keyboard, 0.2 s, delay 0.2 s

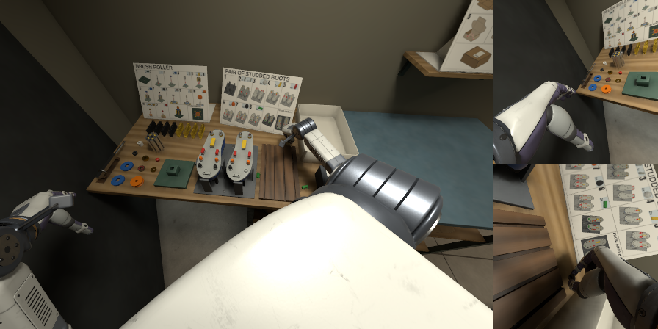R 231 641 618, 31 94 17, -47 0 88, 2, tips 15 35 124, 16 59 126, 7 45 63, -10 42 56, -22 41 51. L -437 418 146, -4 98 20, 69 18 -70, 96, tips 15 12 123, 21 -106 124, 4 -106 125, -13 -107 122, -28 -104 102. Base. Head -40 54. Camera 671, 0 81 58, 100 0 0

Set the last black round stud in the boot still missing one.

R> a11 r4 s19 q6 x1
